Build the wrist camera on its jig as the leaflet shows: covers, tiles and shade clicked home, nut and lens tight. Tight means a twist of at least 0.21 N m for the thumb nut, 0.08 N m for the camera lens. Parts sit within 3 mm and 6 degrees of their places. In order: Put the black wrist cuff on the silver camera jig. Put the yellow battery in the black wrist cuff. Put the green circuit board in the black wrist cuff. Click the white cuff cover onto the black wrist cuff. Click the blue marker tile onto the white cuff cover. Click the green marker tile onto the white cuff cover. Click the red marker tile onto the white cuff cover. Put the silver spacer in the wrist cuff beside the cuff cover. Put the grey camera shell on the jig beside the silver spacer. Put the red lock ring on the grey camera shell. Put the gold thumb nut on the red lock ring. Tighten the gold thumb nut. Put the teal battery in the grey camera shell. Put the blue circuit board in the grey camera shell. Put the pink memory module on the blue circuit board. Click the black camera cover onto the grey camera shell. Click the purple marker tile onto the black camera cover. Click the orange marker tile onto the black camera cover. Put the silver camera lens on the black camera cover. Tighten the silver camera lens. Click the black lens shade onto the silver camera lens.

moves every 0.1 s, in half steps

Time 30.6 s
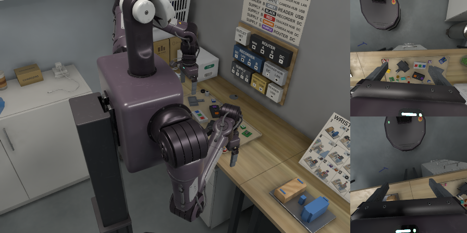C538 R548716465500600500459500591110e507693391 L514695562500600500459500591110e448592552

R500498498 L499498496
B502502503
B506506511
R498500498 L498498500 B512513522
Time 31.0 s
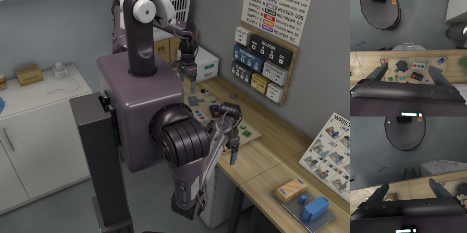C538 R548715468500600500457500590110e508693393 L512695565500600500457500590110e447592553

B519519533
B525525543
B529531552
B533536560
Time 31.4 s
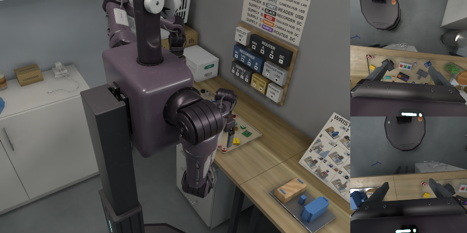C538 R546716496500600500445500583110e516693413 L497695587500600500445500583110e436592564

B536540567
B539543572
B540545575
B541547578
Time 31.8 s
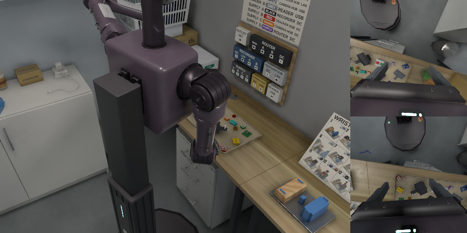C538 R535716537500600500428500569110e524693448 L466695615500600500428500569110e412592579

B542547578
B541546577
B539544574
B537541569
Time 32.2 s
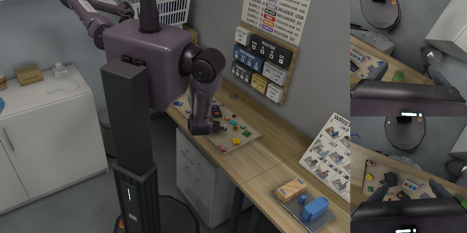C538 R513716576500600499414500550110e523693487 L429695636500600500414500550110e384592588

B535537563
R503498495 B531533556
B526528548
B521522538
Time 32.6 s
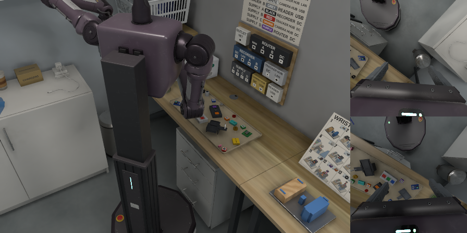C538 R494716601500600499407501536110e517693516 L400695646500600500407501536110e363592591

B516516528
B510510517
hold
hold
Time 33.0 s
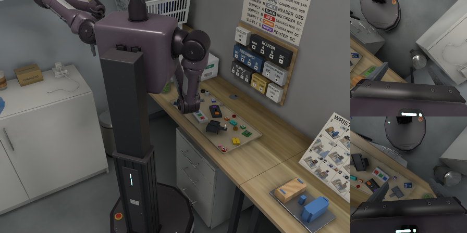C538 R488716606500600499405501532110e514693525 L393695648500600500405500532110e355592591

hold
hold
hold
R498500500
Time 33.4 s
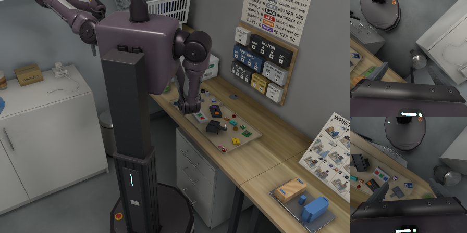C538 R488716606500600500405500532110e514693525 L393695647500600500405500532110e356592592

R500498500502498500500
R505494505505494497500
R510490518513484493500
R512482534522474489500
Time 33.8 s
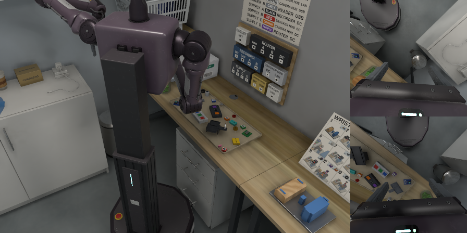C538 R489714609504600507403502523110e516693526 L393695647500600500405500532110e356592592

R513474548531462483500
R511466559536452477500 L502498498
R510460563538440471500
R505454565541430466500
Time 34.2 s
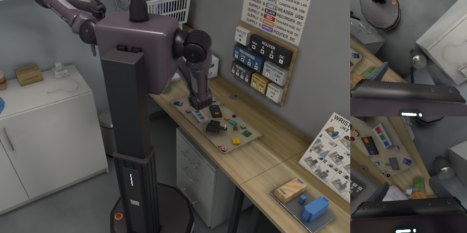C538 R491707623514592537403520486110e528691532 L393695647500600500405500532110e356592592

R499452558540422460500
R494456546537416455500
R493466532531410448500
R495482515524406443500e608434531
